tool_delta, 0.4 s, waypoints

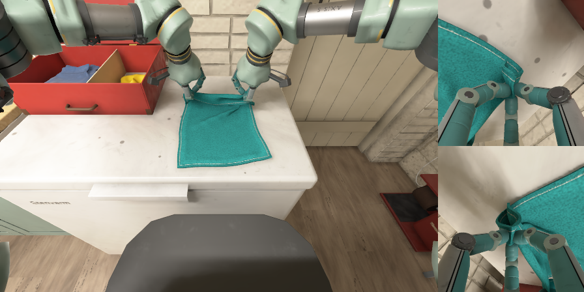R 86 334 523, -5 92 40, -87 15 -47, 5, tips 0 -11 143, 8 6 142, -9 7 143. L -88 334 533, 5 92 40, -87 -15 46, 5, tips 0 12 144, 8 -4 142, -9 -5 143. Base. Head 0 48. Camera 401, 0 75 66, 100 0 0

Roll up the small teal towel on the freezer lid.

R495497511511477494505t500518489i478486483m523486483 L508499508485479496507t500481489i477513482m524513481
